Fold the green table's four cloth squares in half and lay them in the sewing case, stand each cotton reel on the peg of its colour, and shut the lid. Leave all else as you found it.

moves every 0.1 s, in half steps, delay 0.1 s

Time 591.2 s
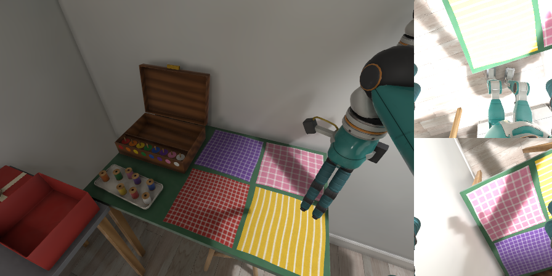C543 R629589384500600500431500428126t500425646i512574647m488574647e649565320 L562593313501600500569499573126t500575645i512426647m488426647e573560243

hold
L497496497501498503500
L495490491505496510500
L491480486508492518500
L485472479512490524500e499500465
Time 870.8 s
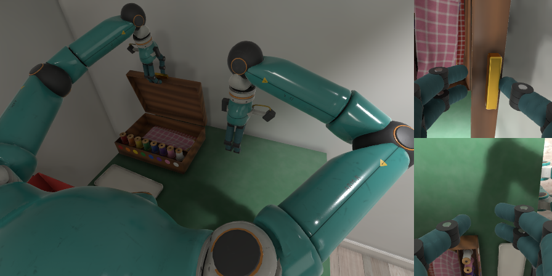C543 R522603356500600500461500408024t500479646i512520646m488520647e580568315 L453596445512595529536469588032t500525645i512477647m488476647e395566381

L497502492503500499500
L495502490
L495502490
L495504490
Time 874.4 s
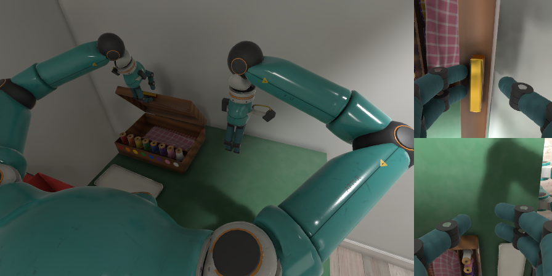C543 R522603355500600500461500408024t500479646i512520646m488520647e580568315 L445604426518587545533452581032t500525645i512476647m488476646e368574375

L497506492503500497500
L497506492
L497508492503500499500
L497506492
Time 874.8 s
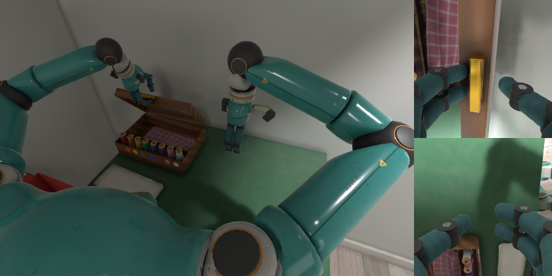C543 R522603355500600500461500408024t500479646i512520646m488520647e580568315 L444605424519586547532450580032t500525645i512476647m488476646e365575374

hold
hold
hold
L499502497503500499500
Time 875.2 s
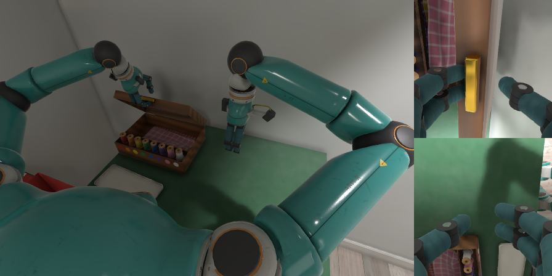C543 R522603356500600500461500408024t500479646i512520646m488520647e580568315 L444606423519586547532449580032t500525645i512476647m488476646e364575374

L498506495
L497510492
L497510492502500501500
L498510495503500499500
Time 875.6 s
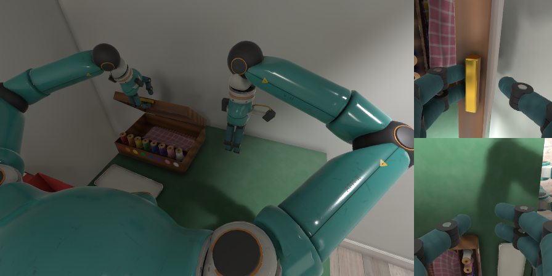C543 R522603355500600500461500408024t500479646i512520646m488520647e580568315 L443607421519585549532447579032t500525645i512476647m488476646e363576373

L498510495
L496510494503500499500
L496510494
L498510495503500499500m500501500
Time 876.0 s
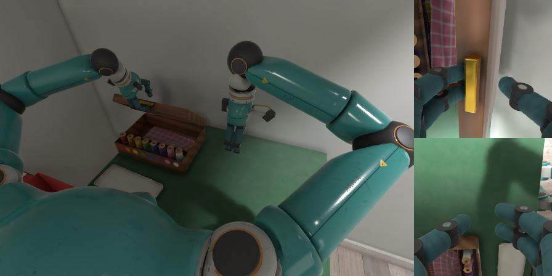C543 R522603355500600500461500408024t500479646i512520646m488520647e580568315 L442608420520584550532446578032t500525645i512476647m488476646e361576372

L498510495
L498510495503502499500
L498510495
L498512495503500499500
